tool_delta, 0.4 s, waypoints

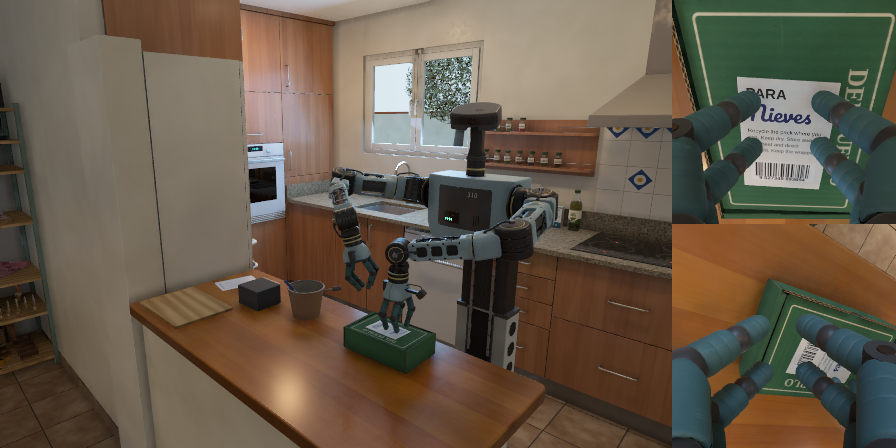R 90 522 1366, 27 96 -11, 90 -29 -33, 16, tips 18 -16 131, 19 16 131, -19 16 131, -19 -16 131. L 176 592 1226, 0 100 0, -68 0 -73, 32, tips 19 25 132, 19 -23 131, -19 -23 131, -19 27 133. Base. Camera 1627, 0 23 97, 100 1 0

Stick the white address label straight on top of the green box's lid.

R555489447500501500501t500500500i500500500m500500500r500500500 L444501513499500497498t500498499i500499500m500500500r500497499 B500500500
